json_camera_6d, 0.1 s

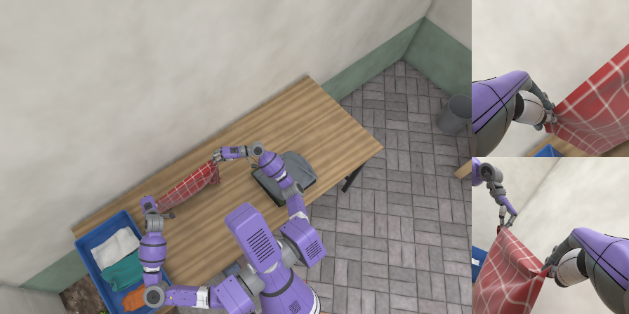R -102 23 1813, -71 38 59, -69 -24 -68, 0, tips 14 58 117, 23 55 126, 5 59 128, -13 48 122. L -401 229 1721, -12 22 97, 45 88 -14, 0, tips 15 -47 124, 22 -54 127, 3 -45 125, -13 -47 122. Base. Camera 1983, -5 -43 -90
{"right": {"position": [-0.102, 0.023, 1.813], "rotation": [0.122, 0.892, -0.436, -0.690, -0.240, -0.683], "gripper": 0.000, "thumb": [0.014, 0.058, 0.117], "index": [0.023, 0.055, 0.126], "middle": [0.005, 0.059, 0.128], "ring": [-0.013, 0.048, 0.122]}, "left": {"position": [-0.401, 0.229, 1.721], "rotation": [0.886, -0.418, 0.201, 0.448, 0.882, -0.143], "gripper": 0.000, "thumb": [0.015, -0.047, 0.124], "index": [0.022, -0.054, 0.127], "middle": [0.003, -0.045, 0.125], "ring": [-0.013, -0.047, 0.122]}, "base": [0.000, 0.000, 0.000]}

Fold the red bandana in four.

{"right": {"position": [-0.090, 0.042, 1.822], "rotation": [0.124, 0.893, -0.434, -0.698, -0.232, -0.677], "gripper": 0.000, "thumb": [0.019, 0.077, 0.105], "index": [0.020, 0.032, 0.114], "middle": [0.005, 0.043, 0.119], "ring": [-0.013, 0.049, 0.122]}, "left": {"position": [-0.390, 0.248, 1.730], "rotation": [0.898, -0.394, 0.194, 0.427, 0.888, -0.174], "gripper": 0.000, "thumb": [0.021, -0.087, 0.101], "index": [0.018, -0.024, 0.112], "middle": [0.006, -0.035, 0.119], "ring": [-0.013, -0.047, 0.122]}, "base": [0.000, 0.000, 0.000]}
